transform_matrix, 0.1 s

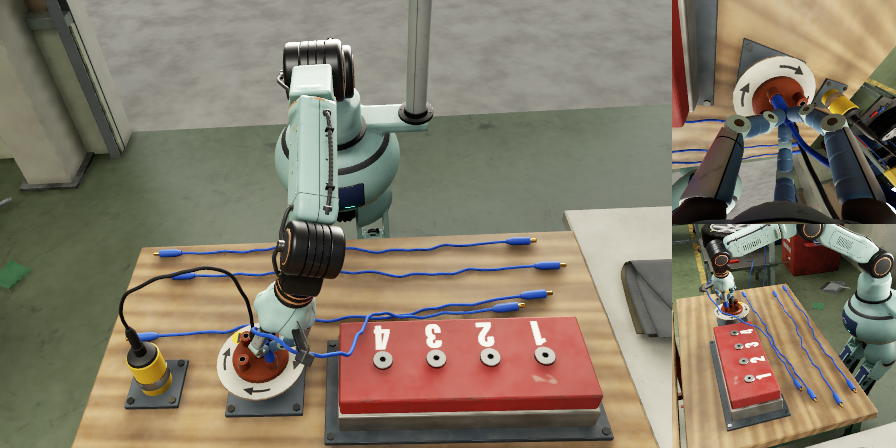R 630 -79 164, -5 -37 -93, -13 -92 38, 6, tips 0 -7 145, 11 6 146, -12 8 147. Base. Camera 1177 102 960, -72 -7 -69, -3 100 -7
matrix: 0.991 -0.126 -0.049 0.630 -0.136 -0.917 -0.374 -0.079 0.002 0.377 -0.926 0.164; gripper: 0.006; thumb: 0.000 -0.007 0.145; index: 0.011 0.006 0.146; middle: -0.012 0.008 0.147
base: 0.000 0.000 0.000

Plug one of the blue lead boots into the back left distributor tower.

matrix: 0.991 -0.125 -0.052 0.631 -0.136 -0.919 -0.371 -0.081 -0.002 0.375 -0.927 0.161; gripper: 0.000; thumb: 0.000 0.003 0.140; index: -0.005 -0.003 0.137; middle: 0.005 -0.003 0.137
